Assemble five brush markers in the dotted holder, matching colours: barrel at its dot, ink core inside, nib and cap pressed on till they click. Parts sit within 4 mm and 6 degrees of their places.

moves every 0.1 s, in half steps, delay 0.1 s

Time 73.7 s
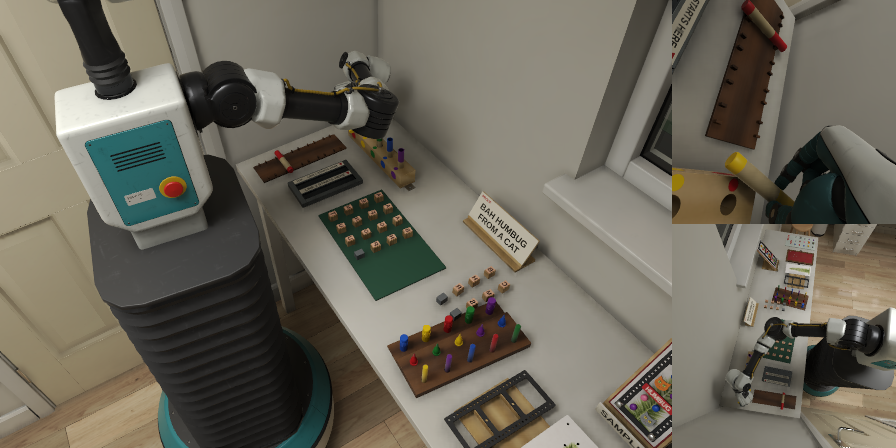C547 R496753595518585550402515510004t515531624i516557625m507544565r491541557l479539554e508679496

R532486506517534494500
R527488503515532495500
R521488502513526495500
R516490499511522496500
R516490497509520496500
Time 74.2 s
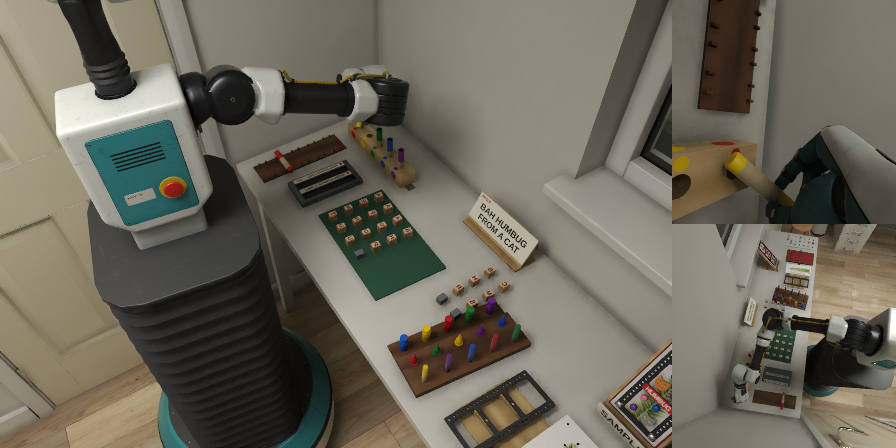C547 R504750596535577553408516537004t515531624i516557625m507544565r491541557l479539554e513671492

R513492495508518498500
R511492496508516498500
R511492496505514497500
R511492494505514497500
R511490494507514496500
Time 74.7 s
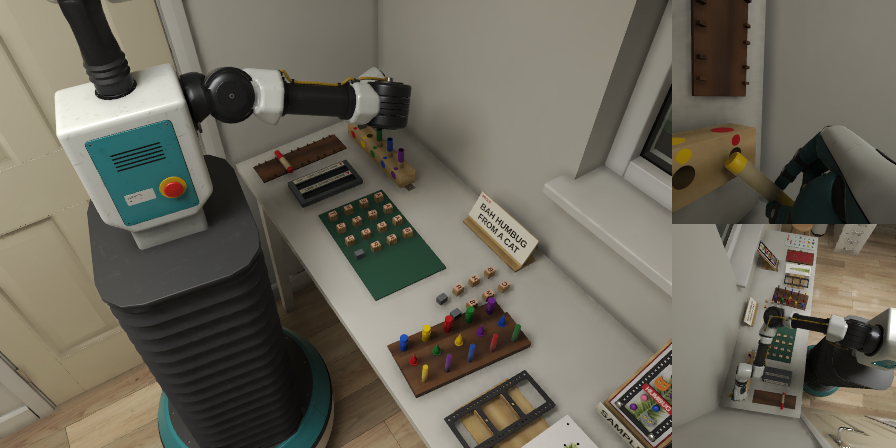C547 R508749596545573552416515551004t515531624i516557625m507544565r491541557l479539554e513672489

R511492494508514498500
R511492494508514498500
R511492492505514497500
R508492490505514497500
R511490492507514496500
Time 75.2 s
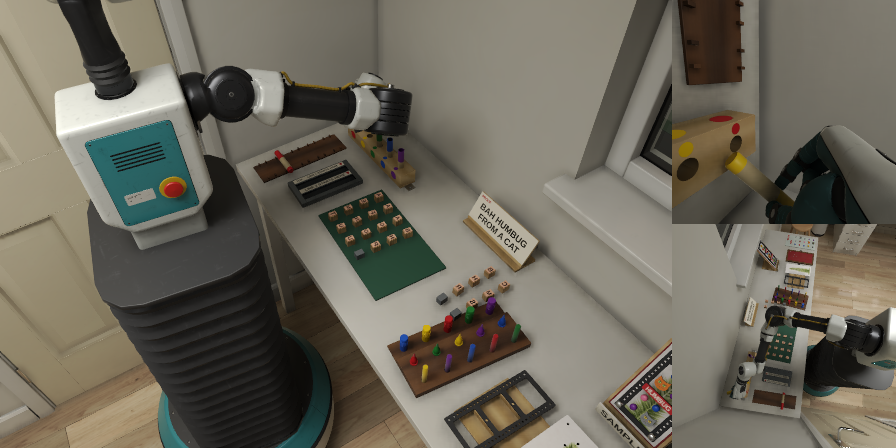C547 R511748594552569550422514561004t515531624i516557625m507544565r491541557l479539554e514674486

R511490492508514498500
R511492492506514499500
R510492490506514499500
R514492489507518496500
R518492488511522496500
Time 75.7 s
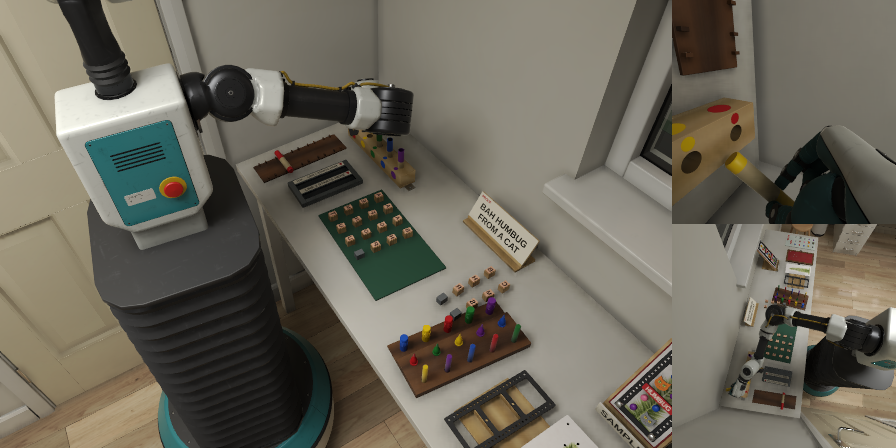C547 R515747592560565547431512572004t515531624i516557625m507544565r491541557l479539554e514673485

R525492483515532495500
R538496476519542494500
R544512475519544494500
R542532475517540493500
R525542485511526494500
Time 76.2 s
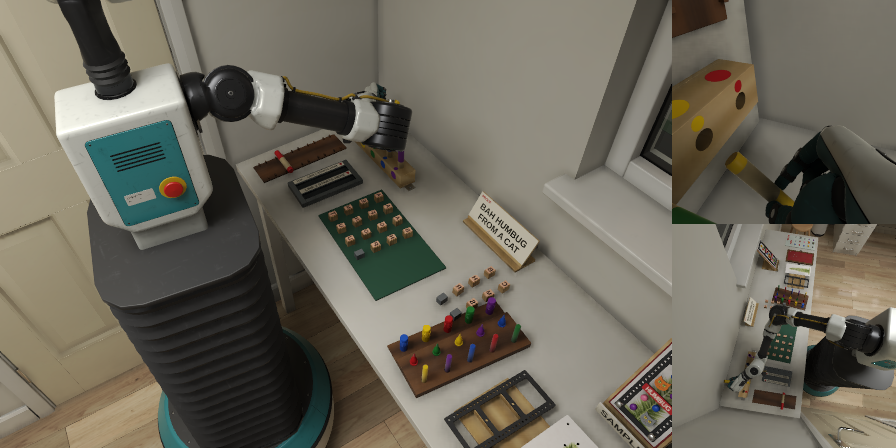C547 R526749587576556533459502591004t515531624i516557625m507544565r491541557l479539554e510685478

R505538493505510497500
R487518496
R478496492500500500500
R474478491
R471470489
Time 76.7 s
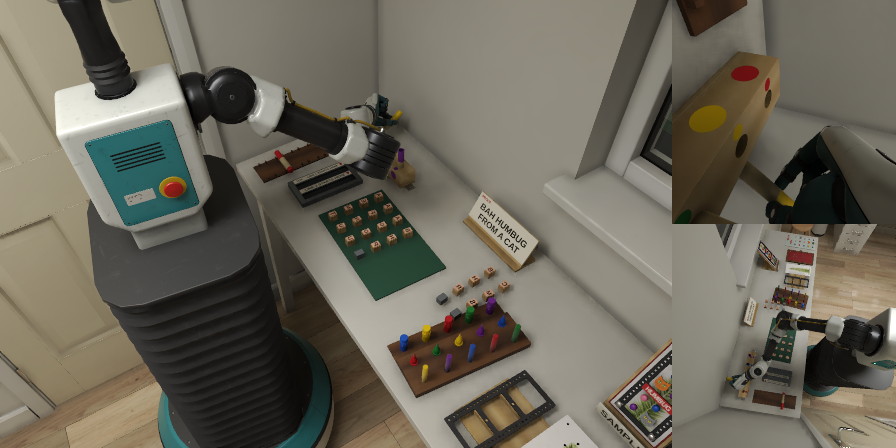C547 R523753585578554531463500593004t515531624i516557625m507544565r491541557l479539554e506692476

R469470490500502500500
R469474488
R467478488502506500500
R463480489502510500500
R461482487502514502500
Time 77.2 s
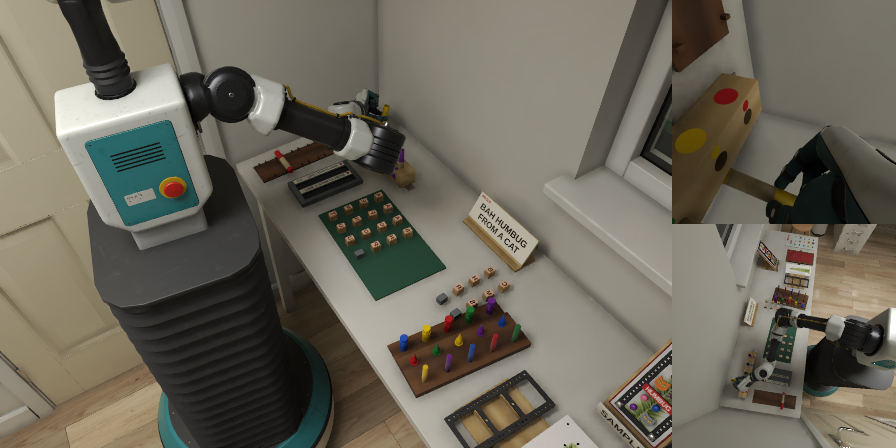C547 R515747581580554527468499595004t515532624i516557625m507544565r491541557l479539554e507690475

R461484487504514501500
R461490487504514501500
R463492489504514501500
R469490488502514500500
R479484488502512500500
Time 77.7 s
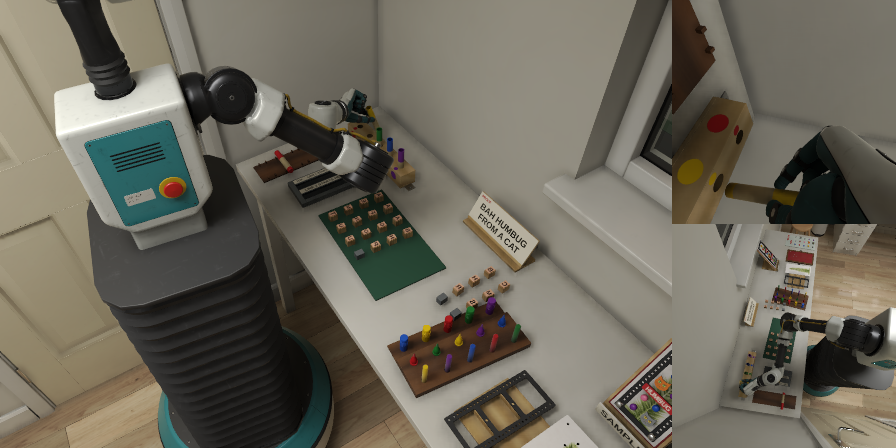C547 R507745578582554520479496598003t515532624i516557625m507544565r491541557l479539554e499701472

R494478489502508500500
R505476493502506500500
R505482495
hold
R498496500
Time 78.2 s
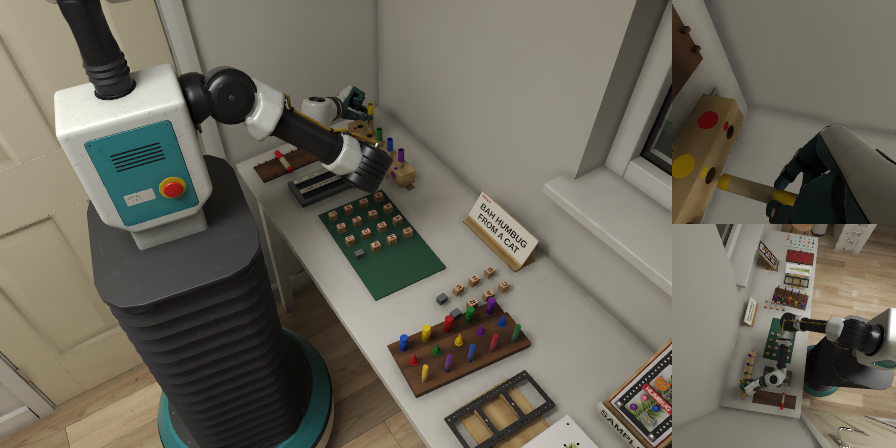C547 R507741576583554516484495599003t515532624i516557625m507544565r491541557l479539554e501699472

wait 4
R498498502
hold
hold
hold
R496504501500500498500
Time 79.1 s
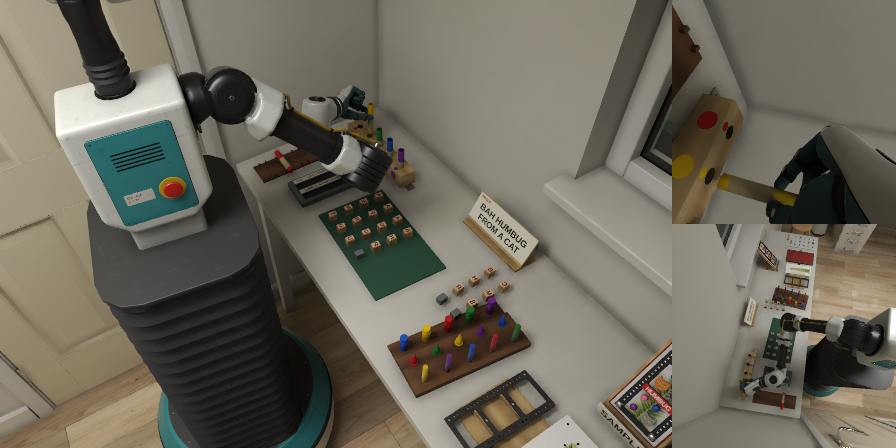C547 R507741577583554516484495599003t515532624i516557625m507544565r491541557l479539554e501699473

R494512501
R494518501500500498500
R496520501
R498522500
R498524500
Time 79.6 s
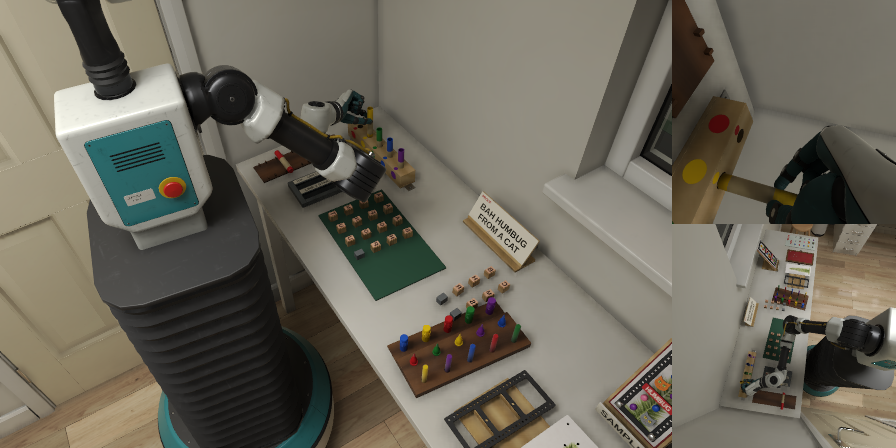C547 R507746577583553516484495599003t515532624i516557625m507544565r491541557l479539554e496704472

R498528498
R498530498
R498528500
R498524500
R498514500
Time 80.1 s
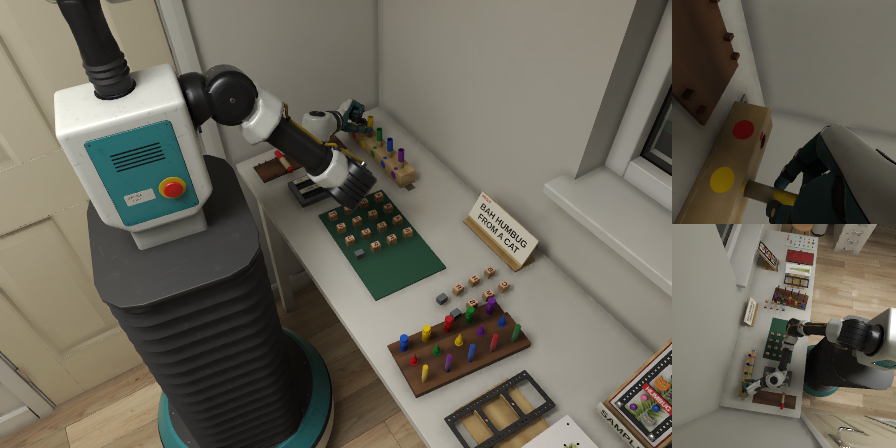C547 R507754577583553516484495599003t515532624i516557625m507544565r491541557l479539554e491709471

hold
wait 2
R498498498t501505499i501495499l500499500
R496496499t501500500i500499500l500500501
Rt500498500i500502500l500501500
R494494499t500496500i500504500l500501500
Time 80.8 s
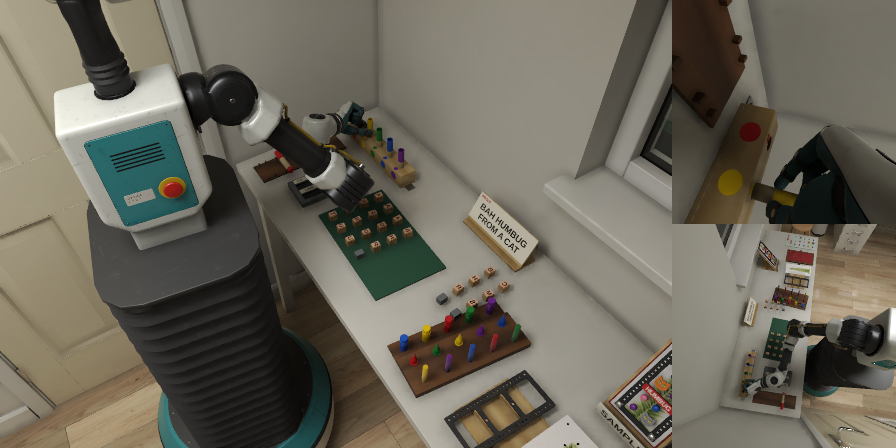C547 R506754577583553516484495599006t515530624i516558625m507544565r491541557l479539554e490710470

R483488497t500490500i499512500m500500502r500499502l500500501
R467482497498498500500t500489500i499514500m500498504l500500503
R441480502492484502500t500493500m500500507r500499505l500500503
R424484505487470505500t500498500m500500506l500500503
R424492509479456508500m499501505r500499503l500500503
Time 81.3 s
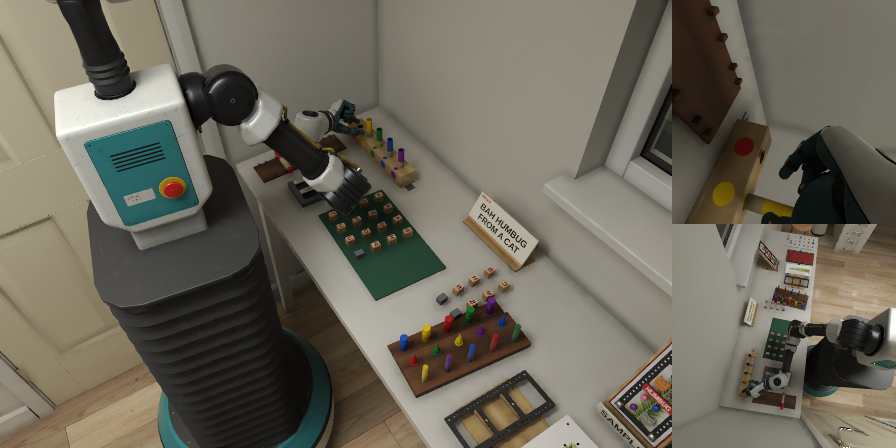C547 R496751577580555522474500596023t515520624i515573625m507543571r491539562l478539557e488711469

R435496511476450511500r500500502
R445500511476448511500r500500502
R451502510478450511500m500500501l501500501
R455502509479452508500r499500502
R456502507479456508500
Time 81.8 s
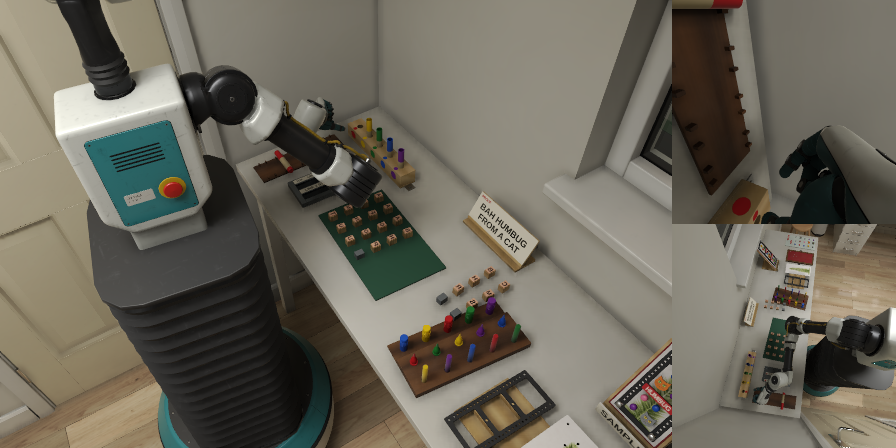C547 R480753581559569542432514572023t515520624i515574625m506543574r490539565l479539559e496704471

R458502504479460508500r500501501
R460502502481462508500r500501501
R461500500484462509500
R463500499484464509500
R467502497483464507500
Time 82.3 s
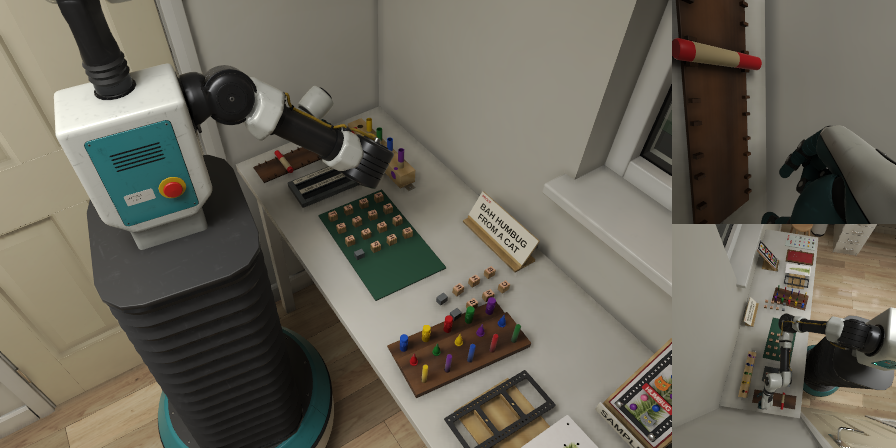C547 R470754581541578547413518546023t515520624i515574625m506543574r490540566l479539560e502696477

R466502495483464507500
R464502491481464508500
R463502489481464508500
R465502487481462508500
R464502483479460508500
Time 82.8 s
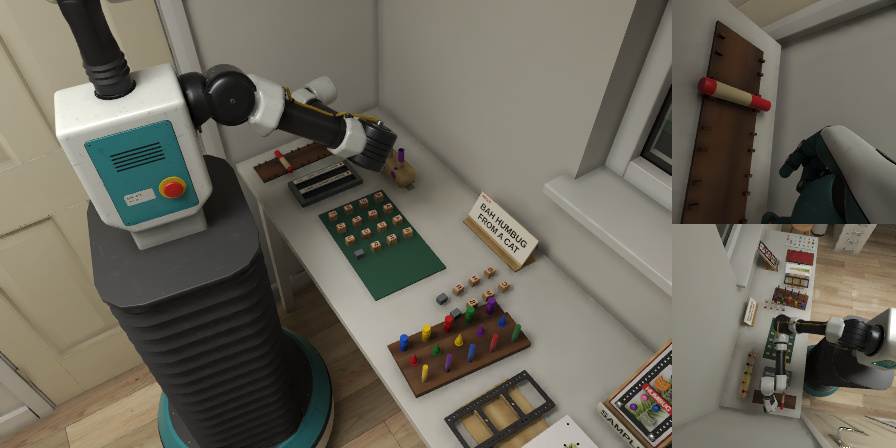C547 R460756578519588544402516509023t515520624i515574625m506543574r490540566l479539560e504692484

R461504477477454509500
R458504474475450509500
R456502472476450511500
R455504470478452511500
R448508466480456510500
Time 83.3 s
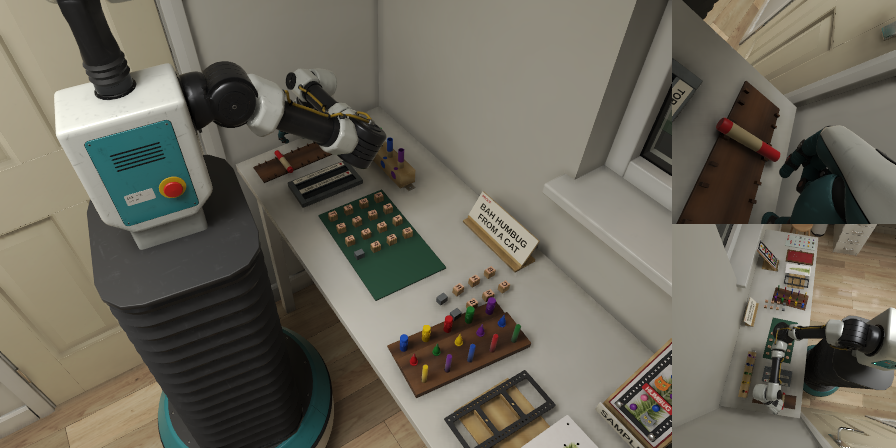C547 R450757572497595530405507469023t515520624i515574625m506543574r490540566l479539560e496699493

R445512462481462508500
R454518466487476505500
R471520477494488501500
R485512489
R495502495
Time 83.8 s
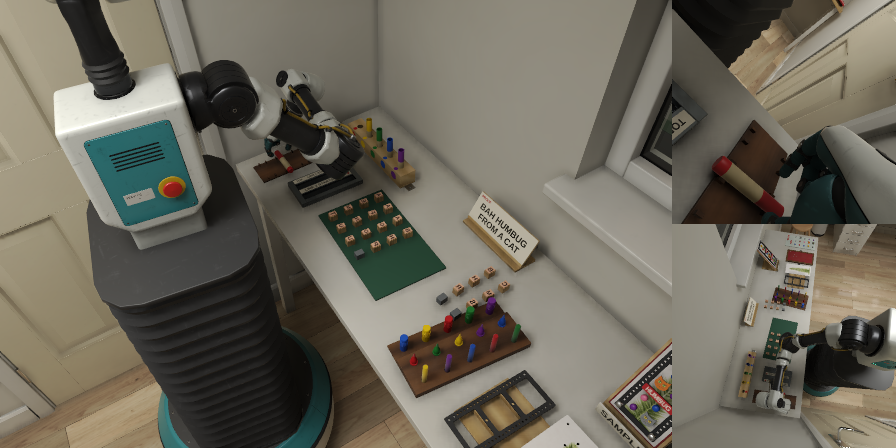C547 R440762565488597520413500451023t515520624i515574625m506543574r490540566l479539560e485708494

hold
hold
hold
R500510502500502498500t500505500i499496500
R503522504
R502528502t500505500i500495500
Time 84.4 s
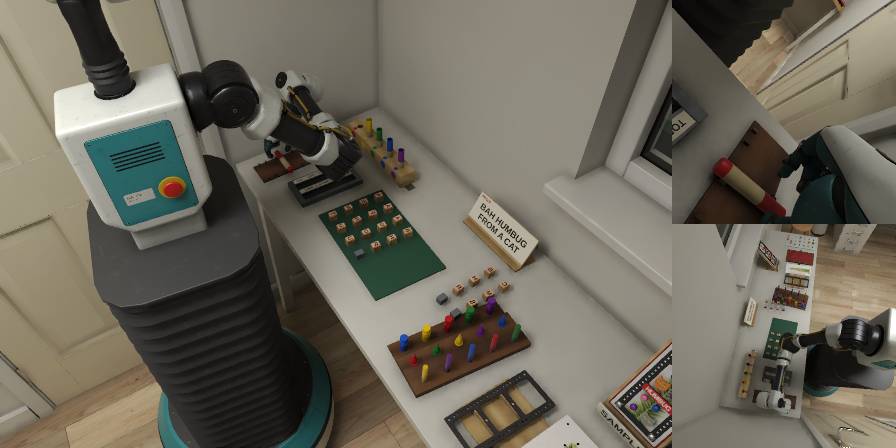C547 R441764565489597520413500452020t515523624i515572625m506543574r490540566l479539560e484709494

R500524500500502500500t500504500i500495500
R498514498t500504500i500495500
Rt500504500i500495500
R498498498t500504500i500495500
Rt500504500i500495500
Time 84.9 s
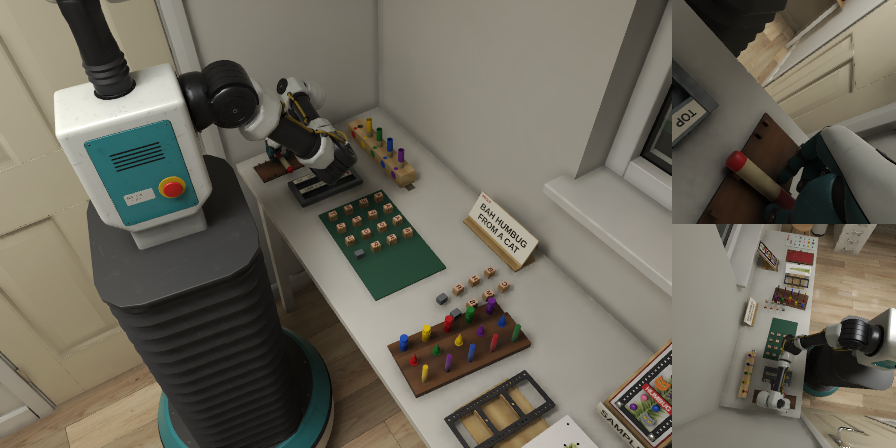C547 R441768565489597520412500452010t515529624i515565626m506543574r490540566l479539560e482710494

Rt500504500i500495500
Rt500504500i501494500
Rt500501500i500498500
Rt500505498i501494498m500500499r500500499l500500499
Rt501511496i502490496m500500497r500500497l500500497
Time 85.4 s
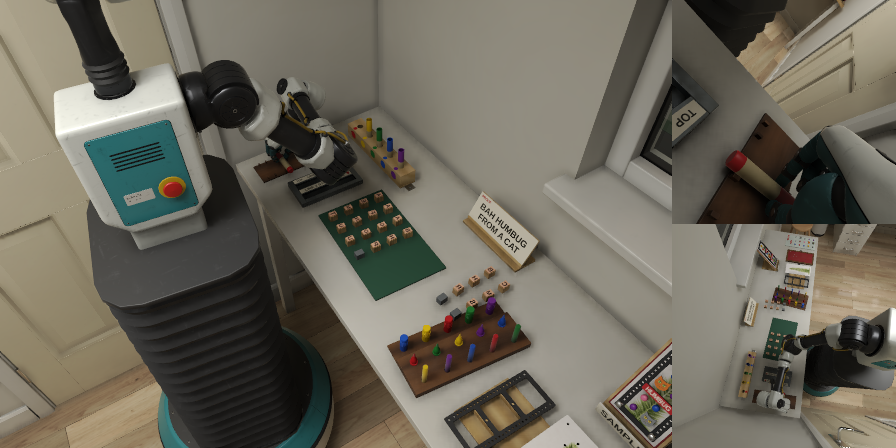C547 R441768565489597520412500452005t515532625i515561626m506543574r490540566l479539560e482710494

Rt501514495i502488495
Rt501513496m500500497r500500497l501500497
hold
Rl501499499
Rl501499499
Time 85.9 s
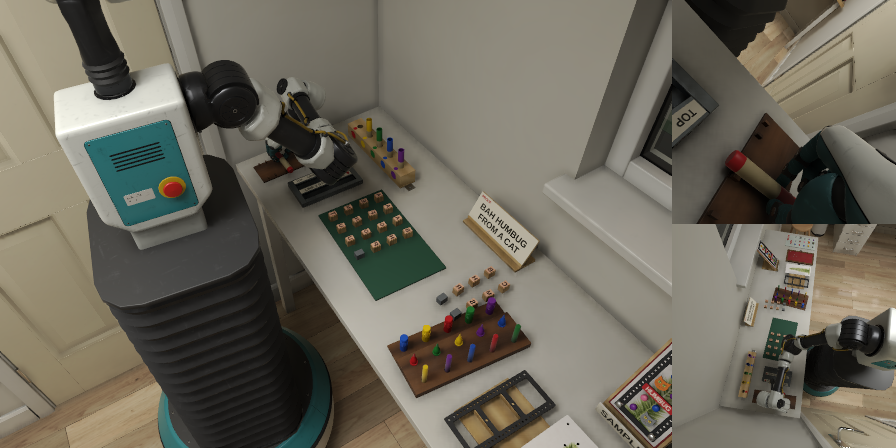C547 R441768565489597520412500452003t515533624i516560625m506544571r490540562l479539556e482710494

hold
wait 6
R498478498
R500458500502502500500
R504448499509516496500
R508450498515530493500
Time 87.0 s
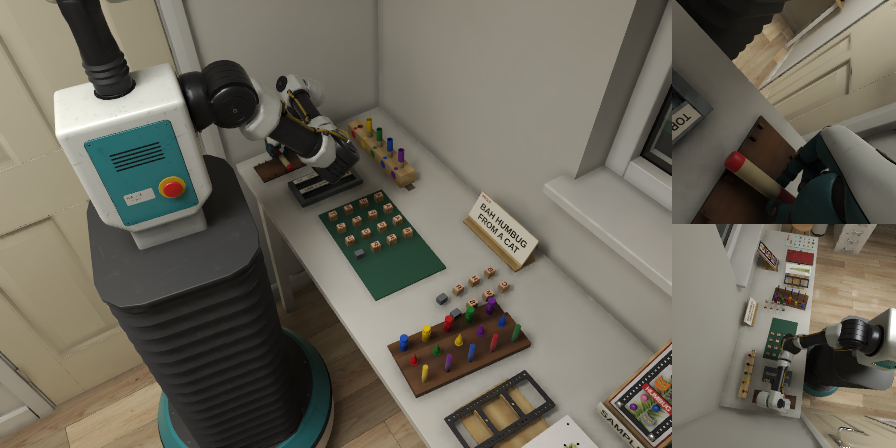C547 R441763566490597521411501454003t515533624i516560625m506544570r490540562l480538555e487707493

R508456498521540492500
R508464500523544493500
R508472500523544493500
R511478502521542494500
R511480504521540494500
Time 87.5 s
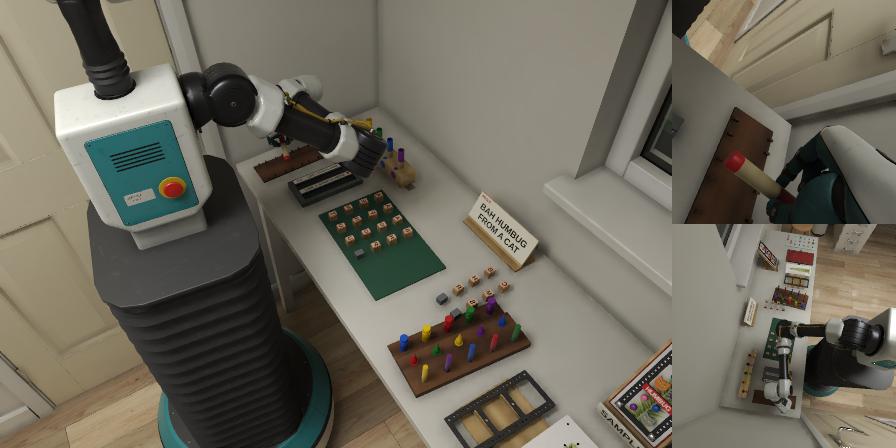C547 R445754566508592539401513489003t515533624i516559625m506544570r490540562l480538555e501697482

R511482506521538494500
R511486506519536492500
R514488507519536492500
R516488507519538492500
R518490507521538492500
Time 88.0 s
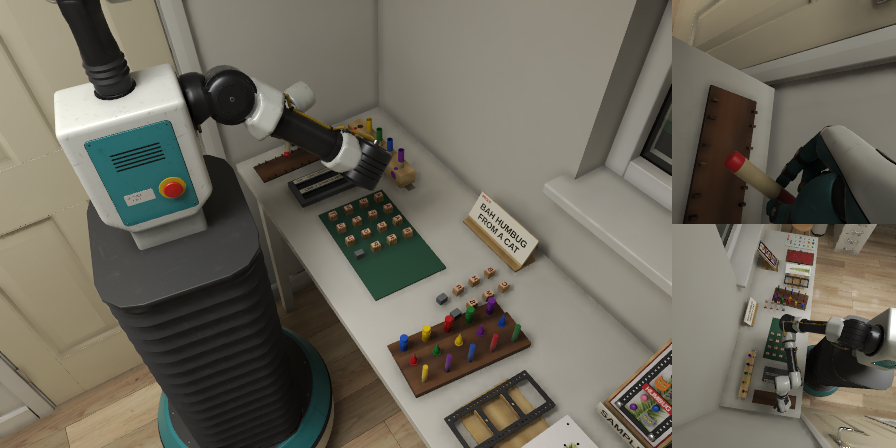C547 R449750568527583548405517525003t515533624i516559625m506544570r490540562l480538555e498702472

R516492509521538492500
R518492509521540492500
R518492511521542492500
R518492511520542490500
R519494513520542490500
